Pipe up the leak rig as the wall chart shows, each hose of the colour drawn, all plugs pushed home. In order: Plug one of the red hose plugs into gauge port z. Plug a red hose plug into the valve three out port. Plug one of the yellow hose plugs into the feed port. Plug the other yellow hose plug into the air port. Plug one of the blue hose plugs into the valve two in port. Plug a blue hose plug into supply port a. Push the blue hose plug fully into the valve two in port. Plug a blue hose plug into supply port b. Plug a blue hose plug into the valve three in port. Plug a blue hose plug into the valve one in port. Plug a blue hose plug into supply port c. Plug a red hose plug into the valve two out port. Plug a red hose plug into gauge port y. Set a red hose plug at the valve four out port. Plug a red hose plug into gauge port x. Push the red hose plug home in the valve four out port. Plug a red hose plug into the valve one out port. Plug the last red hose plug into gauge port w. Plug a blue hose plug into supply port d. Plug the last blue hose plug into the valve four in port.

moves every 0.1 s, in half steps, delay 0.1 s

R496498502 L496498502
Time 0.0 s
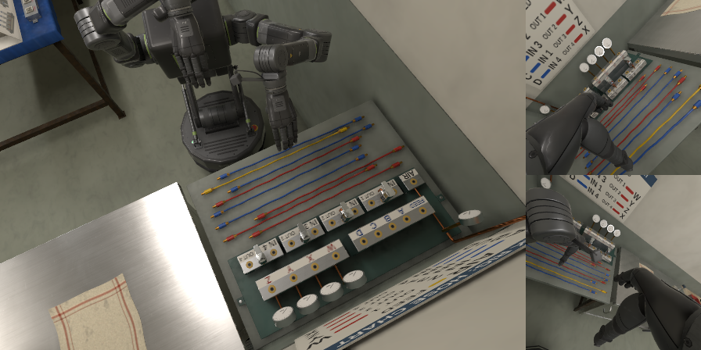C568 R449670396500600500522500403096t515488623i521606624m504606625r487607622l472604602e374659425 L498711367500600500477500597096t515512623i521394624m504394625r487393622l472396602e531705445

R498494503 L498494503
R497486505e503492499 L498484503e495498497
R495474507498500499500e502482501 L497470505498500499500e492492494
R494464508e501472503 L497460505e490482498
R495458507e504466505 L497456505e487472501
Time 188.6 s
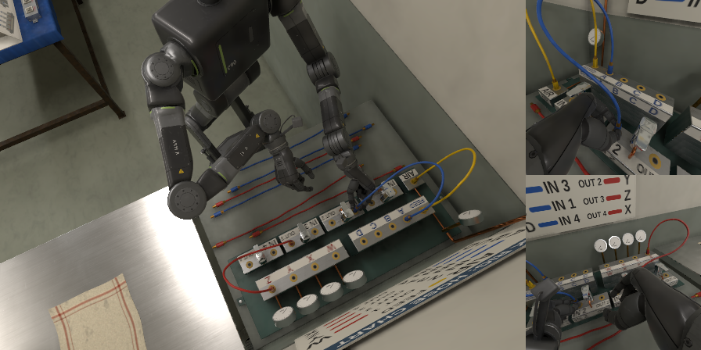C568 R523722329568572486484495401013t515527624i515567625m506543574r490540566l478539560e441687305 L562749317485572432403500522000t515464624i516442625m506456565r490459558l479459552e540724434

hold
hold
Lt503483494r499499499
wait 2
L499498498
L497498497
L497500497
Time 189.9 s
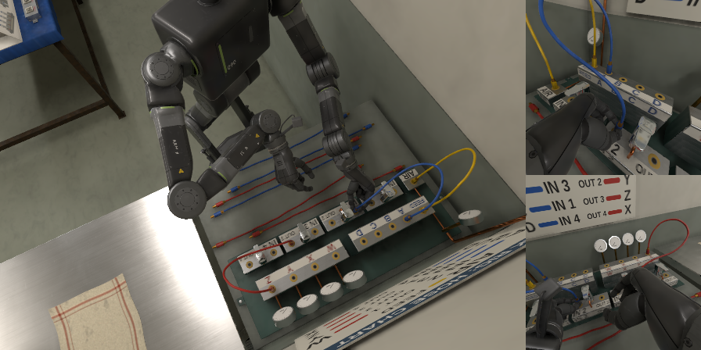C568 R523722329568572486484495401013t515527624i515567625m506543574r490540566l478539560e441687305 L561750316485572432403500523000t516464624i520442626m506455562r490457556l478458551e539724433

Lt505467484i504534481
Lt506466482i507535480
L498504501500500500500i507534480
hold
hold
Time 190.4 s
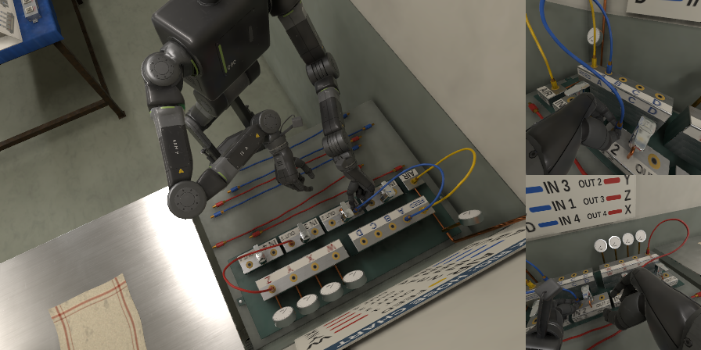C568 R523722329568572486484495401013t515527624i515567625m506543574r490540566l478539560e441687305 L562750316485572432403501523000t515463624i516443625m506455562r490457556l478458551e539724433

L498500501t505471486i506530484
L498498501t502487496i502513495
L498498501t500501500i500499500
Lt500501500
L498498501t500501500i500499500
Lt501502500i500499500
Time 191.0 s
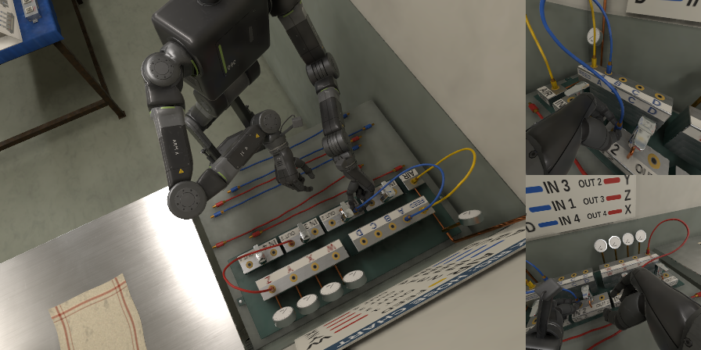C568 R523722329568572486484495401013t515527624i515567625m506543574r490540566l478539560e441687305 L561750316485572432403501523002t514465624i516440626m506455562r490457556l478458551e539724433

L497496500t500505500i499497500m500500501r500500501
L499496498t501507500i499495499m500500502r500503503l500500503
Lt500505500i499495499m500502507r500502506l501502505
Lm500502508r500501504l500501503
L500498503i500500501m500500505r500500506l501502504
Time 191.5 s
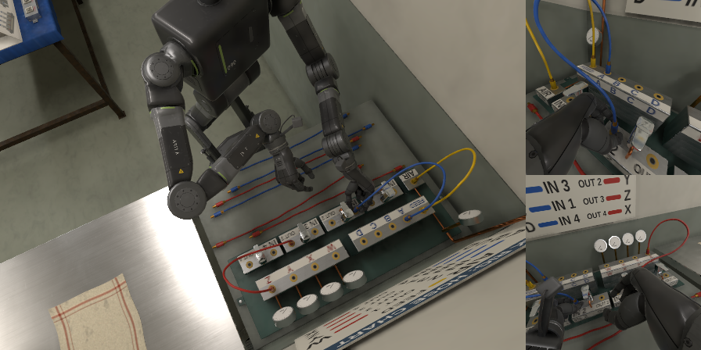C568 R523722328568572486484495401013t515527624i515567625m506543574r490540566l478539560e441687305 L561750316485572432403500523011t515471624i515435625m506455565r490460559l478459554e539724433

Li500502500m500499504l501501504
Li500502500m500500502r500500504l501501503
Lm500501503l500500502
Lm500500502
L501498504m500500502
L504498507
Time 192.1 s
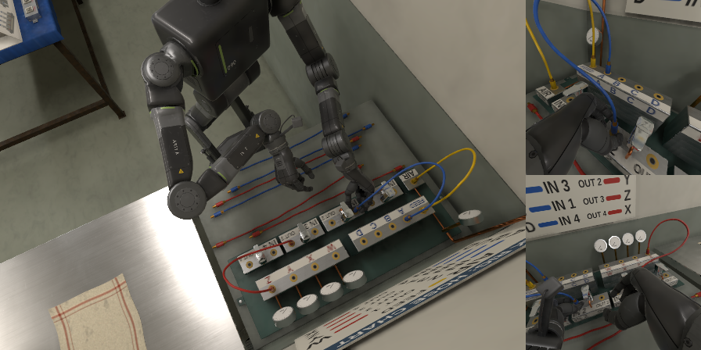C568 R523722328568572486484495401013t515527624i515567625m506543574r490540566l478539560e441687305 L561750316485572432403501523011t515472624i515435625m507457573r490460566l479461559e539724433

L507498508
L505498506
hold
hold
L500496503
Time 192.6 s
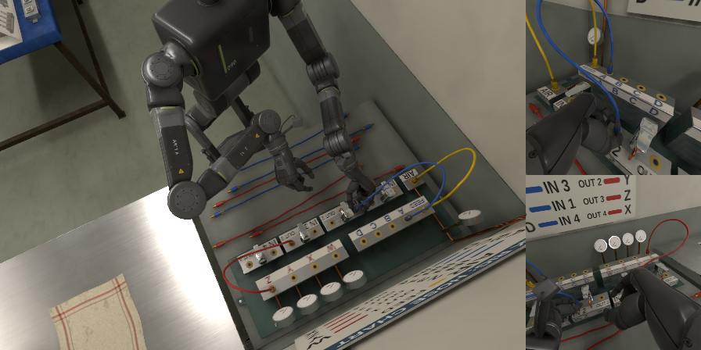C568 R523722328568572486484495401013t515527624i515567625m506543574r490540566l478539560e441687305 L562750316485572432403500523011t515472624i515435625m507457574r490460566l478461560e539724434

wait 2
L500498503t500498500i500502500
Lt500496500i500505500
hold
Lt500497500i500505500
Lt500497500i500505500
Li500501500
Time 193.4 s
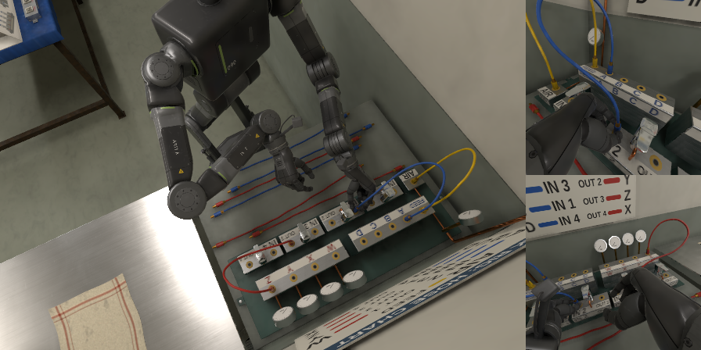C568 R523722329568572486484495401013t515527624i515567625m506543574r490540566l478539560e441687305 L562750317485572432403501523005t515468624i515440626m507457574r490460566l478461560e539724434

Lt500501500i500502499
Lt501490497i502513496m500500499r500500499l501500499
Lt503478491i505525489m500500497r500500497l501500497
Lt504468485i506532483
Lt504468485i506531483m500500497r500500497l501500497
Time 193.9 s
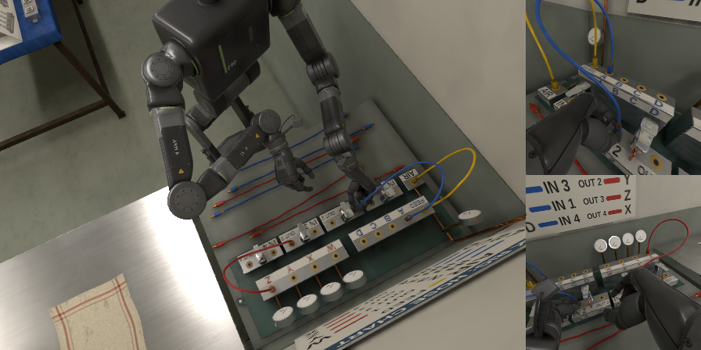C568 R523722329568572486484495401013t515527624i515567625m506543574r490540566l478539560e441687305 L562750317485572432403500522001t515466624i516444625m507457572r490460564l479461558e539724434

Lt504468485m500500497r500500497l501500498
Lt504468484i506532482m500500497l500500498
Lt504467484m500500497r500500497l500500498
Lt505467483i507533481m500500497l500500498
Lm500500497r500499497l500499498
Li507533481m500500497l500499498
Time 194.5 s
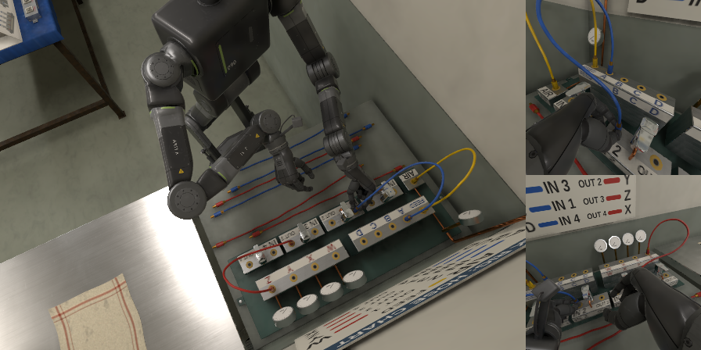C568 R523722329568572486484495401013t515527624i515567625m506543574r490540566l478539560e441687305 L562750317485572432403500522000t515465623i516444625m507456567r490460559l479461554e539724434

Lm500500497r500499498
hold
Lm500499498r500499499l500499499
hold
L498496501499500498500t506465482i508535479r500498499l500499499
L497496500498500494500t506464481i508536478
L494498500498500489500
L494506502498500491500
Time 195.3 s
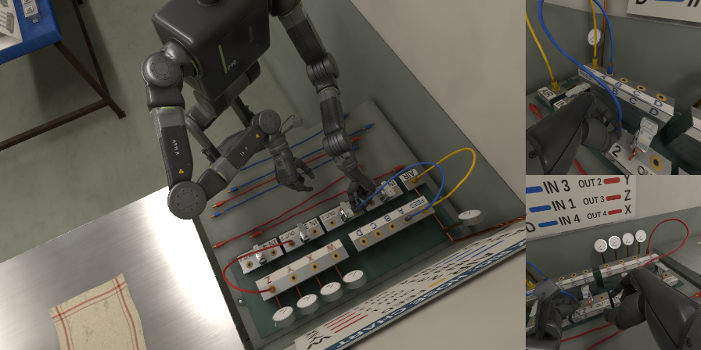C568 R523722329568572486484495401013t515527624i515567625m506543574r490540566l478539560e441687305 L562750316486572432403502522000t515464623i516444625m507455563r490457556l478458551e539724434

L495516504
L497524505
L497532505
L497538505503500500500
L495540504
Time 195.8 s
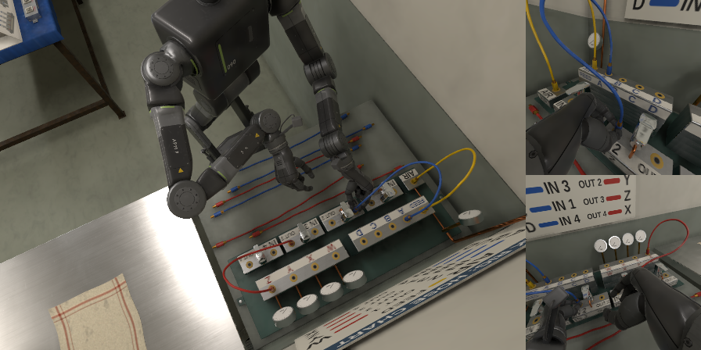C568 R523722329568572486484495401013t515527624i515567625m506543574r490540566l478539560e441687305 L562751317489571430403507523000t517464623i516444625m507455563r490457556l478458551e537726435

L494536502
L493530501
L496512498e503496497
L499502496e508492493
L499500493
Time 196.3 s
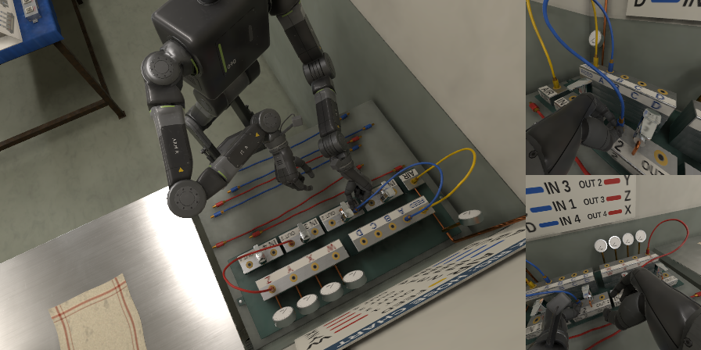C568 R523722329568572486484495401013t515527624i515567625m506543574r490540566l478539560e441687305 L562753318490571430403508522000t521461622i516443625m507455563r490457556l478458551e537726435

hold
hold
hold
L497500497t500474488i506529485
L497498497t500491497i502510496
L497496497t500501500i500499500
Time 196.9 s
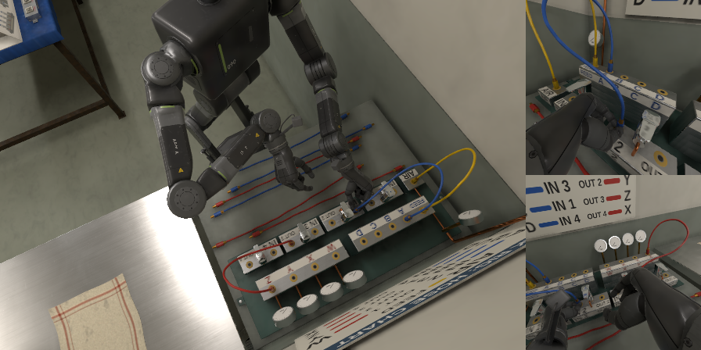C568 R523722329568572486484495401013t515527624i515567625m506543574r490540566l478539560e441687305 L562753317489572431403507522000t520462623i516444625m507455563r490457556l478458551e538725435

L497496500i500499500
L498488507t500501500i500499500
L500478518t501501500i500499500
L506460537t500505500i500495500m500500502r500501501l500501501
L510450552t497507501i499493500r500501502
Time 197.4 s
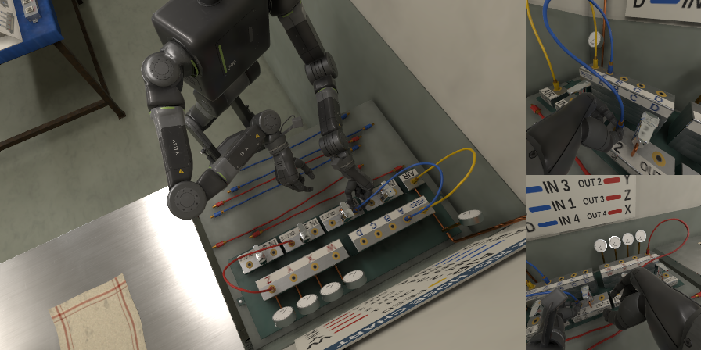C568 R523722328568572486484495401013t515527624i515567625m506543574r490540566l478539560e441687305 L562750319489572431403507523002t521465623i516440625m507455563r490457556l478458551e540726438

L507462539t496506501i499494500m500501507r500502506l501502505
Lt496504501m500501504r500501504l501501504
L500498503m500502505r500503504
Lm499501504r500502503l501501503
Lt499501500r500501503
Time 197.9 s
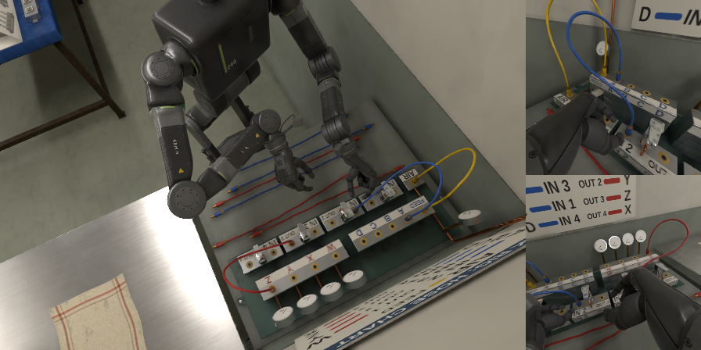C568 R523722329568572486484495401013t515527624i515567625m506543574r490540566l478539560e441687305 L563744325489572431403507523012t516472624i515433625m507457569r490460561l479460555e542726442

Le479512497
Lm500499502r500499501l500500502e451526492
Lr500499501e433532486
L498498501e429530482
Lm500499501r499499501e426524479
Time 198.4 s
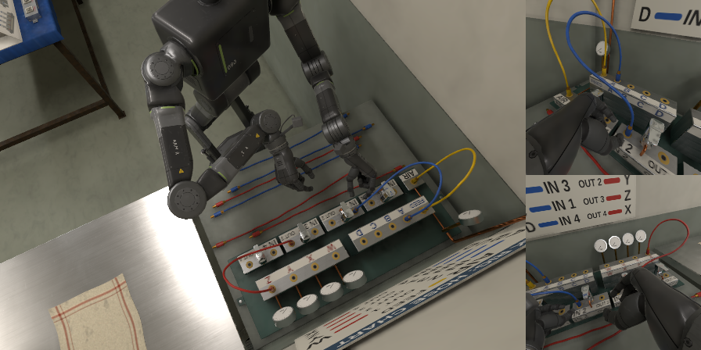C568 R523722329568572486484495401013t515527624i515567625m506543574r490540566l478539560e441687305 L563744325489572431403506523013t515473624i515433625m506457573r491460565l479461559e533730440

Le425518477
Lm500500501e425512475
Le445508479
hold
L501498504
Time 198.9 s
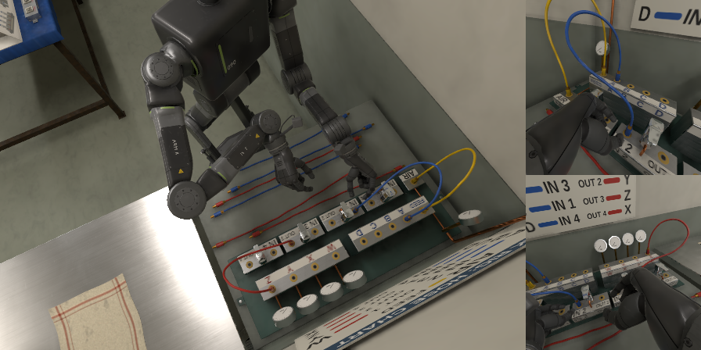C568 R523722328568572486484495401013t515527624i515567625m506543574r490540566l478539560e441687305 L563744325488572432403506523013t515473624i515433625m506457574r490460566l479461559e516735434

L501498504
hold
Rt500502500i500499500 L500496503t500499500i500502500
R484502500499498508500t500504499i501496499 L491482521t500496499i501505499e510504518
R469510498497494518500t500501500i500499500 L483464541t500499500i500501500e528508542
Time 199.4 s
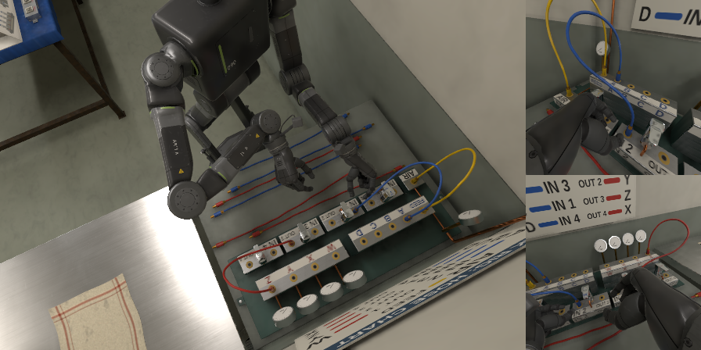C568 R523722329568572486484495401012t515528624i515566625m506543574r490540566l478539560e441687305 L563744325489572432403506523013t515473624i515433625m506457574r490460566l479461559e515735434

R454516495495492528500t500504499i500496499 L482462565508504493500t500495499i501505499e558506564
R446520496496490535500t501509498i501491498m500500497r500500497l501501498 L488474579517510486500t501489497i502511497m500500497r500500498l500499498e585496574
R442522494496490538500t500499500i500501500m499500500r499500500l501500500 L500490582524512482500t499500500i500501500m500499500r500500501l500500501e583490571
R442522494496490538500i499504501m500500501r500500501 L509504574527514482500t499505501i498495501m500500501r500500501l500500501
R441522493496490538500l500500501 L511512565528516481500t499507502
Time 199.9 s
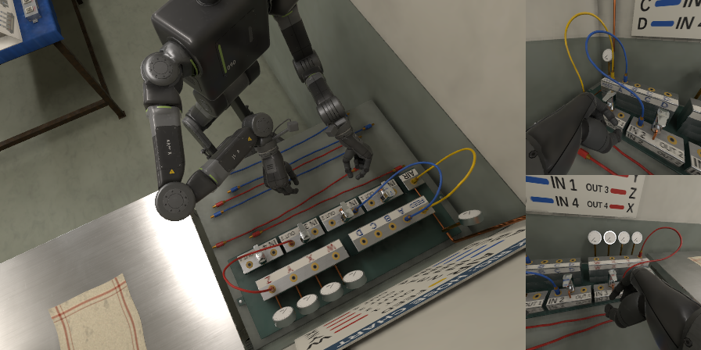C568 R510727327549586488494489401002t516535623i516559624m506543572r490540565l479539559e434683303 L560738341492579439405512528000t516464622i517443623m506457572r490460565l479461558e530735450

R441524493496490538500 L512516560530516480500i499497501
R441524493496490538500 L511516559529514478500
R442524494496490538500 L511516556527514479500
R442524494496490538500 L511516549527514479500
R444524493496490538500 L510514542528514481500
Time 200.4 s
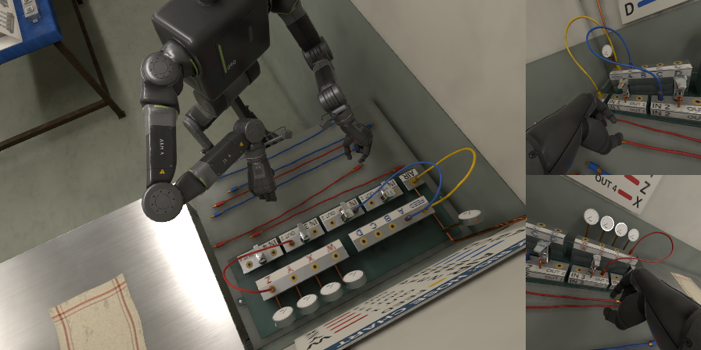C568 R493734324518597487507485401010t515529624i515565625m507543574r490540566l479539560e427681302 L563743358502592462413520544010t515471624i515436626m506457574r490460566l478461560e538733461

R442526494496490538500 L507512536528514481500e529482515
R441526493496490538500 L505512530527514479500e528482511
R442526494496490538500 L505512525527514479500
R444526493494490536500e496494498 L503512521527514479500
R462516496495494525500e497496497 L502508514519508486500
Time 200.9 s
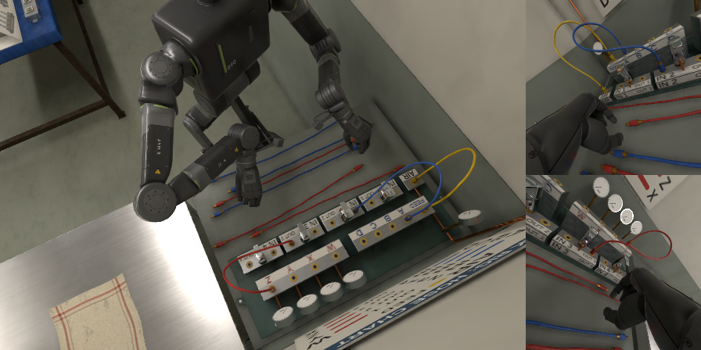C568 R475742322483597483523487404010t515529624i515565625m507543574r490540566l479539560e423679302 L566747368518598487424522562010t515471624i515436626m506457574r490460566l478461560e545728465

hold
R497500503500500503500
hold
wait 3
L498500501
hold
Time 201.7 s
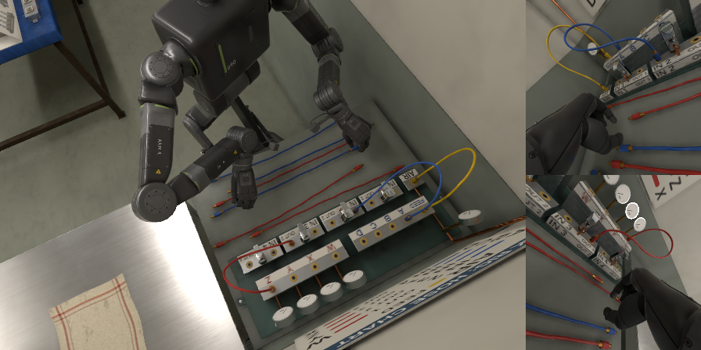C568 R472744321476595481526487404010t515529624i515565625m507543574r490540566l479539560e423680302 L566748369522597493427521565010t515471624i515436626m506457574r490460566l478461560e546728465

hold
hold
hold
Re491510502
hold
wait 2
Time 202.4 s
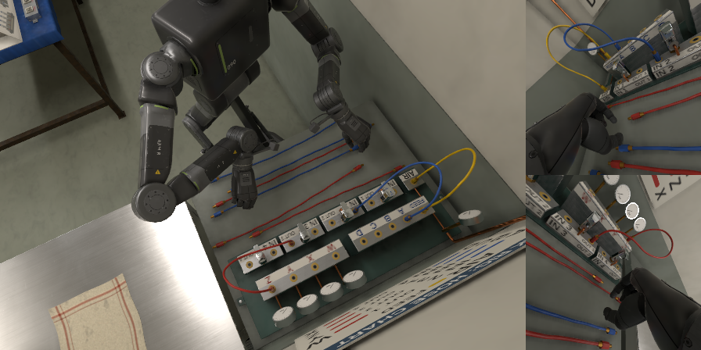C568 R472744321476595481526487404010t515529624i515565625m507543574r490540566l479539560e422681302 L566748369522597493427521565010t515471624i515436626m506457574r490460566l478461560e546728465

R477510498499496514500 L501504507511506491500
R454522495496492530500e505488496 L502510511523512483500
R439528494496488538500e515480495 L500512513527514479500
R442526494496488538500e525478495 L499510511527514479500
R441528496496490538500e526484496 L499510511529514478500
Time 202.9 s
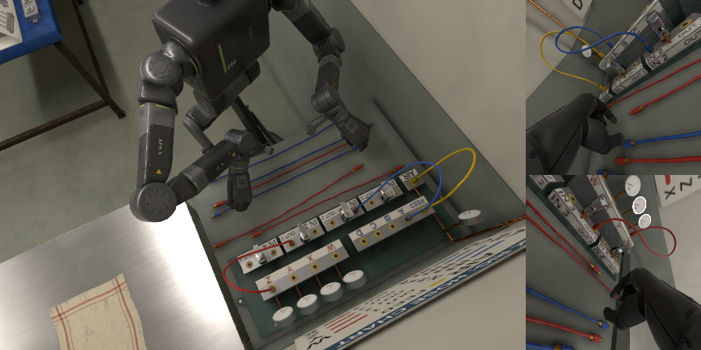C568 R463748320461589477533490406010t515529624i515565625m507543574r490540566l479539560e423679301 L566750371531595503433519572010t515471624i515436626m506457574r490460566l478461560e547727464

R442528494496490538500e528492499 L501512510527514479500
R446526496496490535500e528496499 L499512508527514479500
R455520497496492530500e525502502 L498512510528514481500
R470512499499496520500e514502501 L499510508529514478500
R487506500499498508500e506502500 L501512510527514479500
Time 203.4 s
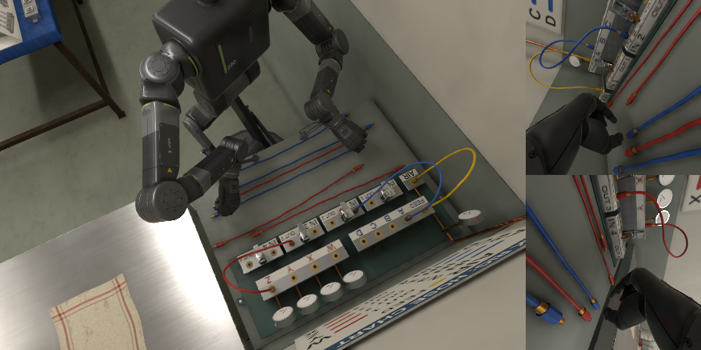C568 R448754318438572470543499410010t515529624i515565625m507543574r490540566l479539560e430677301 L567753374550584521446511583010t515471624i515436626m506457574r490460566l478461560e550725460

L499510508524512482500
L499510508521510485500
R500498503 L498506507513506491500
L500502506506504495500
hold
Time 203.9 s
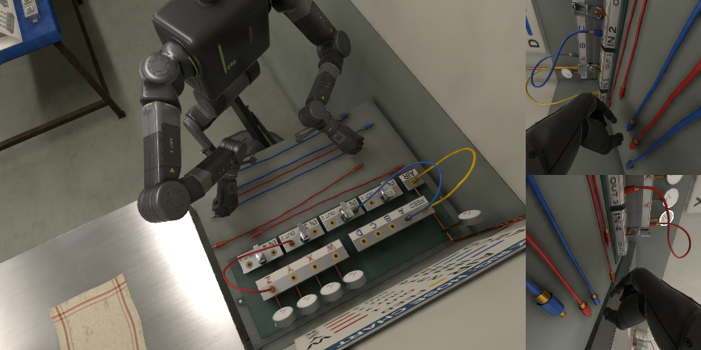C568 R446755317436570469544500410010t515529624i515565625m507543574r490540566l479539560e430677301 L567755376564570532455500589010t515471624i515436626m506457574r490460566l478461560e551723457

L501498502500500500500
hold
hold
R489502496t500502500i500498500
R477506491t500504500i501496500
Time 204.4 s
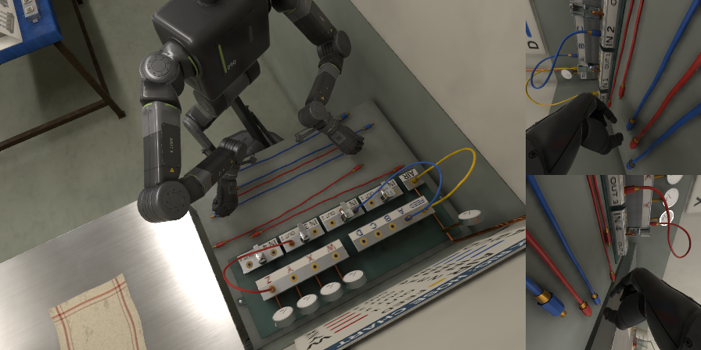C568 R446755317436570469544500410010t515529624i515565625m507543574r490540566l479539560e430677301 L568755376564570532456500590010t515471624i515436626m506457574r490460566l478461560e551723457

R470508489t500504500
R471508488t500504500i501496500 L500500503
R471508488t500503500i500496500e453506504 L500514503
R474510488t500503500i500496500e448514507 L501528504
R482518494t500503500i500496500e460522508 L500534503
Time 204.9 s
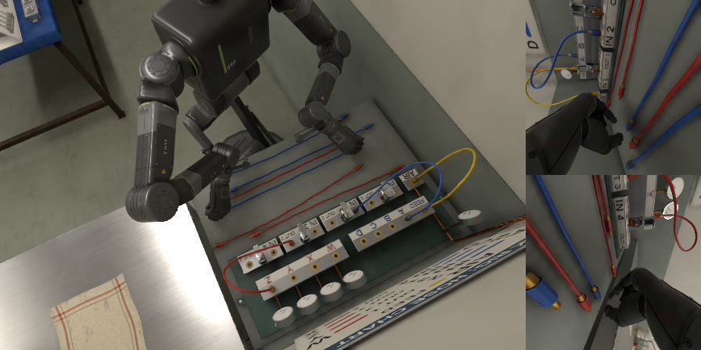C568 R440758314436570469544500410002t515534624i516560625m507543574r490540566l479539560e422677301 L568756376564570532456500590010t515471624i515436626m506457574r490460566l478461560e551724458

R494524500t499503500i500496500e481526509 L500530503
R500522503t499503500i500496500e491526508 L500522500
R501514502t500504500i501495500e494516505 L501514502
R501506502t500504500e495510504 L501508502
Rt500504500
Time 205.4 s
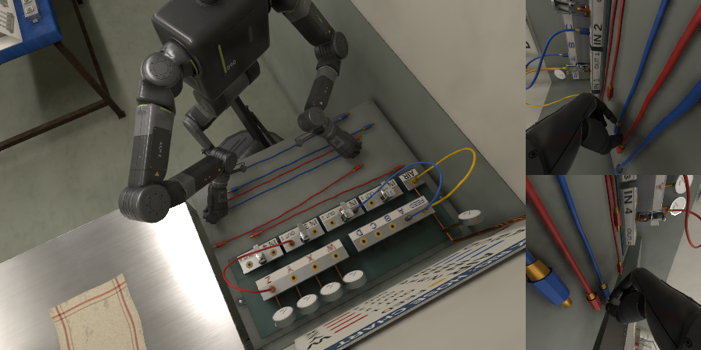C568 R437763313435570469544500410000t515539624i516554626m507543574r490540566l479539560e416682303 L568763376564570532456500590010t515471624i515436626m506457574r490460566l478461560e549725458

Rt500503499i500495498 Li500499500
Rt502516494i503482493m500500498r500500498l500500498
Rt502521491i504477490m500500497r500500497l501500497
Rt501512496i502487495m500500497r500500497 Lt501500500
R501498502t501503499i501496499m500500497r500500497l501501497
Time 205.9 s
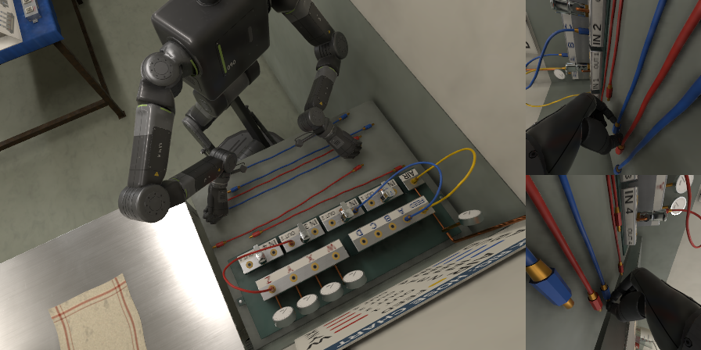C568 R437763313436570469544500410000t514541624i517550625m507543572r490540564l479539558e416683303 L568764376564570532456500590010t514471624i515436625m506457574r490460566l478461560e549725458

R503498500i501497499m500500497r500500497l500500498
Rm500500497r500500497l500500498
Rt501504498i501497499m500500497r500501498l500501498 Li500499500
Rt500503499i500499500m500500499r500501500l500501500
Rm500500501r500501501l500500501
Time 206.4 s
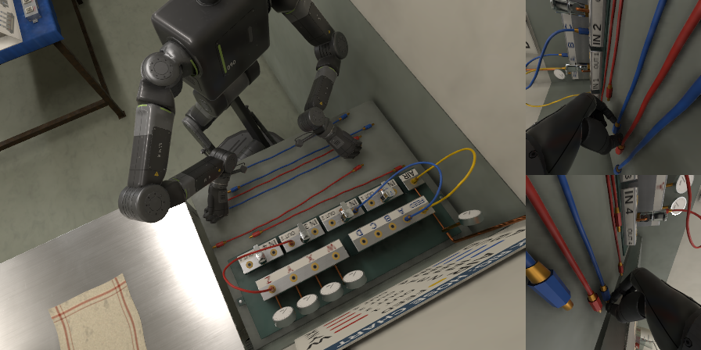C568 R437763313436570469544500410000t515539624i518550625m507544568r490540560l479540554e416683303 L568764376564570532456500590010t514471624i515436625m506457574r490460566l478461560e549725458

Rt500505498i500498499m500500502
Rm500500501 Lt502500501i500499500
Rt501501499i500500499m500500501r500500501l500500501
Rt500494500i499508501m500500503r500500502l500500502
Rt500488501i498514501m500500505l500499504 Li500499500
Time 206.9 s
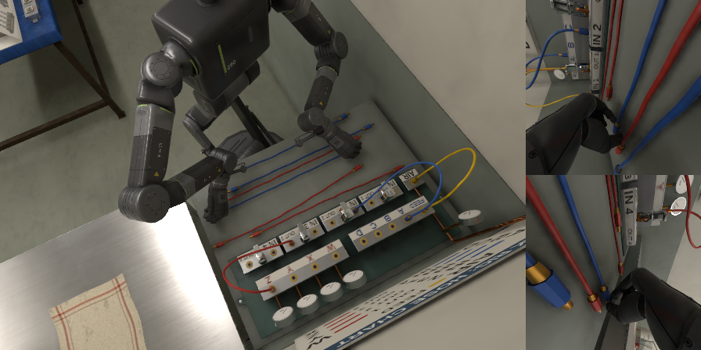C568 R437763313436570469544500410000t514540624i517552625m507543569r490541562l478540556e416683303 L568764376564570532456500590010t514471625i515435625m506457574r490460566l478461560e549725458

Ri498514500r500500502
Ri499510499r500500502 Li500501500
Rt501497500i500504500 Lt503501499
Rt501499500i500501500r500500502
Rr500499501
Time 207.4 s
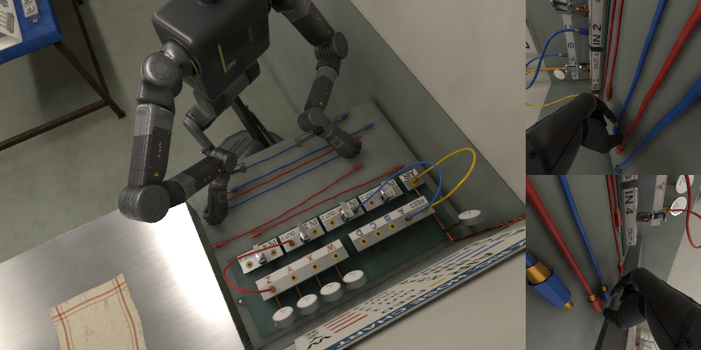C568 R437763313436570469544500410012t515528624i515567626m507543574r490541565l478539560e416683303 L568764376564570532456500590010t515471624i515435625m506457574r490460566l478461560e549725458

hold
Rt500501500
Li499500500
hold
Lt502500501
hold
R503496503 Lt502500501i500499500
R507496505 Li500499500
R514498507 Li501500500
R519500510 Li500501500
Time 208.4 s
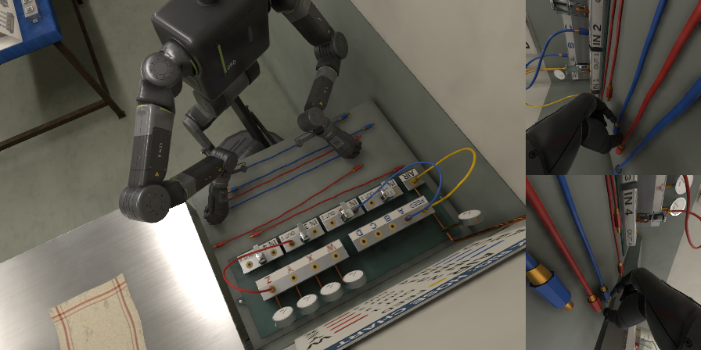C568 R438763313436570469544500410012t515529624i515567625m507543574r490540566l478539560e416683303 L567764376564570532456500590011t515471625i515435625m506457574r490460566l478461560e549725458

R525500513
R529500515
R529500515
R525498513
R519498510e524504500
